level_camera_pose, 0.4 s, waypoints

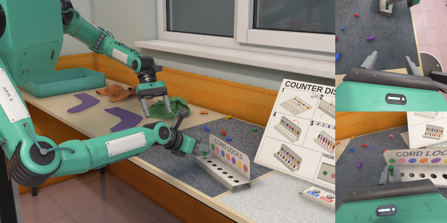R 106 489 1192, 73 43 53, 59 0 -81, 13. L -45 436 1420, 27 78 -56, -91 2 -42, 80. Camera 552, -1 29 96, 100 2 0
R527622548573543553559500419013 L489609605527578444409502458080

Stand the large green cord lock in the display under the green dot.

R526623548573542554559501419009
